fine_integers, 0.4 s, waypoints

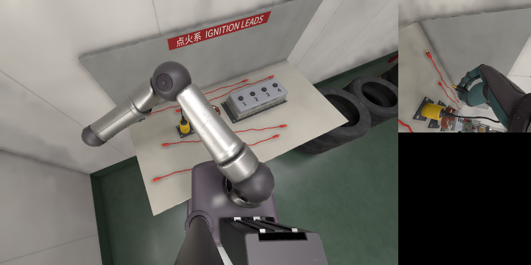R 393 424 217, 32 -67 -68, 93 35 9, 10, tips 16 32 124, 24 58 126, 7 58 125, -10 43 56, -22 42 51. Base. Camera 3 156 836, 43 -1 -90, -2 -100 0
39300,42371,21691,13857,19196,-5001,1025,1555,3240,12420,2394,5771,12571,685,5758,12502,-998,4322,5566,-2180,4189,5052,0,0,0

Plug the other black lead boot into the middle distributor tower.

41005,33758,27613,10291,19913,-4031,0,1835,5049,11815,2195,4775,12202,600,5030,12158,-1029,4263,5591,-2141,4190,5049,-6,-72,-2
